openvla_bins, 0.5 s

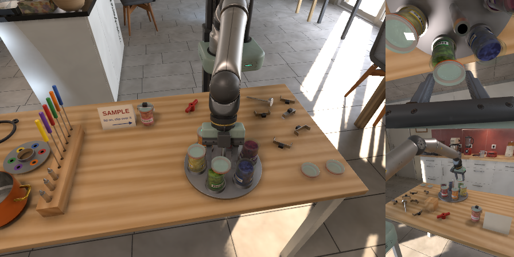R 82 101 661, 1 91 42, 100 0 -3, 57. Base. Camera 667, -2 -71 -70

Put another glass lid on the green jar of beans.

120 131 131 128 128 128 107 128 128 128
